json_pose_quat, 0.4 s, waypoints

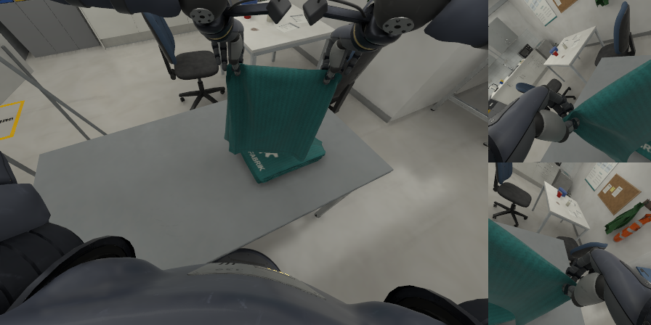R 545 -126 1235, 13 -1 -99, 99 1 13, 3, tips 14 40 123, 21 59 126, 4 58 125, -12 54 123, -27 54 109. L 545 95 1234, 13 1 -99, -99 0 -13, 2, tips 21 -43 123, 23 -62 126, 4 -58 125, -13 -53 122, -27 -55 110. Base. Head 8 57. Camera 120 9 1480, 53 8 -84, 15 -99 0
{"right": {"position": [0.545, -0.126, 1.235], "rotation": [0.049, 0.704, 0.708, 0.045], "gripper": 0.003, "thumb": [0.014, 0.040, 0.123], "index": [0.021, 0.059, 0.126], "middle": [0.004, 0.058, 0.125], "ring": [-0.012, 0.054, 0.123], "little": [-0.027, 0.054, 0.109]}, "left": {"position": [0.545, 0.095, 1.234], "rotation": [0.049, -0.707, 0.704, -0.045], "gripper": 0.002, "thumb": [0.021, -0.043, 0.123], "index": [0.023, -0.062, 0.126], "middle": [0.004, -0.058, 0.125], "ring": [-0.013, -0.053, 0.122], "little": [-0.027, -0.055, 0.110]}, "base": [0.000, 0.000, 0.000], "head": [0.148, 1.001]}

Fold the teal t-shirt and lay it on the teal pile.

{"right": {"position": [0.544, -0.126, 1.235], "rotation": [0.050, 0.704, 0.707, 0.045], "gripper": 0.000, "thumb": [0.018, 0.068, 0.110], "index": [0.020, 0.040, 0.118], "middle": [0.005, 0.050, 0.121], "ring": [-0.013, 0.052, 0.121], "little": [-0.027, 0.055, 0.109]}, "left": {"position": [0.544, 0.096, 1.235], "rotation": [0.049, -0.707, 0.704, -0.046], "gripper": 0.000, "thumb": [0.019, -0.068, 0.109], "index": [0.020, -0.042, 0.118], "middle": [0.005, -0.051, 0.122]}, "base": [0.011, -0.001, -0.178]}
